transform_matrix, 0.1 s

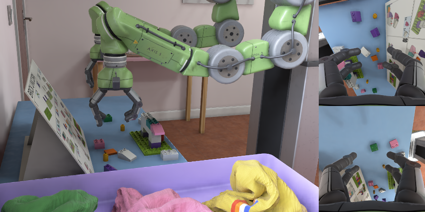R 488 -299 150, 0 0 -100, -98 22 0, 69, tips 19 -43 147, 18 43 146, -18 43 146, -18 -42 146. L 536 97 140, 0 0 -100, 97 -23 0, 58, tips 18 43 145, 18 -31 132, -18 -31 132, -18 34 136. Base. Camera 749 996 460, -34 -90 -29, -94 35 3
right matrix: -0.217 -0.976 -0.004 0.488 -0.976 0.217 0.002 -0.299 -0.002 0.004 -1.000 0.150; gripper: 0.069; thumb: 0.019 -0.043 0.147; index: 0.018 0.043 0.146; middle: -0.018 0.043 0.146; ring: -0.018 -0.042 0.146
left matrix: 0.229 0.973 0.000 0.536 0.973 -0.229 0.004 0.097 0.004 -0.001 -1.000 0.140; gripper: 0.058; thumb: 0.018 0.043 0.145; index: 0.018 -0.031 0.132; middle: -0.018 -0.031 0.132; ring: -0.018 0.034 0.136
base: 0.000 0.000 0.000

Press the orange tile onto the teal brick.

right matrix: -0.217 -0.976 -0.003 0.488 -0.976 0.217 0.003 -0.299 -0.002 0.003 -1.000 0.150; gripper: 0.070; thumb: 0.019 -0.042 0.147; middle: -0.018 0.042 0.146
left matrix: 0.087 0.996 0.001 0.536 0.996 -0.087 0.003 0.058 0.003 0.001 -1.000 0.123; gripper: 0.048; thumb: 0.018 0.033 0.133; index: 0.018 -0.029 0.131; middle: -0.018 -0.029 0.131; ring: -0.018 0.031 0.131
